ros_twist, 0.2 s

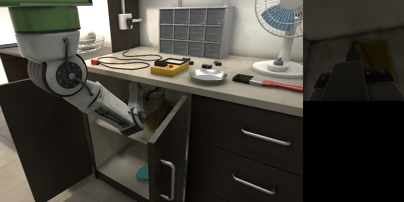R 1055 131 521, 75 2 -66, 3 -100 0, 2. Camera 49 -480 1018, 75 52 -41, 56 -83 -2

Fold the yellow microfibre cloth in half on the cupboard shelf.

twist: {linear: {x: 0.044, y: -0.142, z: 0.073}, angular: {x: 0.00, y: -0.20, z: -0.01}}
gripper: {position: 0.000}
